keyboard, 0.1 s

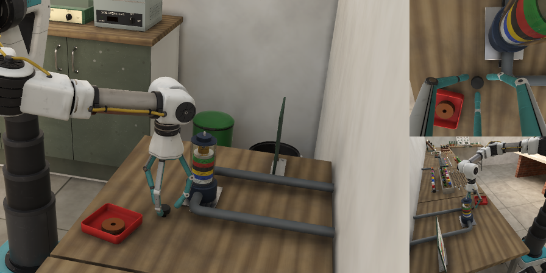R -63 708 1125, -1 100 0, 73 0 -68, 50, tips 0 -31 199, 27 16 199, -27 15 199. Base. Camera 739, 2 41 91, 100 -5 0

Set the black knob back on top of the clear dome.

> f1 x8
